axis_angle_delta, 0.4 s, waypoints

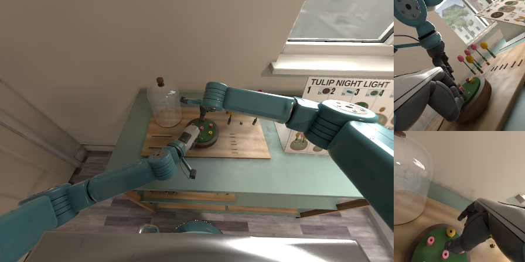R 569 -16 92, 3 20 -98, 96 -26 -2, 38, tips 15 9 125, 15 80 126, 6 44 74. L 477 7 54, 49 -24 -84, -76 35 -55, 0, tips 21 -44 80, 18 -43 122, 6 -43 74. Base. Camera 142 2 549, 59 1 -80, 2 -100 0

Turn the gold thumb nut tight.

right position: 0.1 -0.3 -0.4; rotation: 0.92 -0.19 0.34 9.4; gripper: 2.4; thumb: 0.0 0.7 -0.1; index: 0.0 -1.0 -0.1; middle: 0.0 0.0 0.0
left position: -0.1 0.2 -1.5; rotation: 0.66 0.74 0.17 1.5; thumb: 0.0 0.0 0.0; index: 0.2 1.0 -0.5; middle: 0.1 0.0 0.1
base: 0.0 0.0 0.0
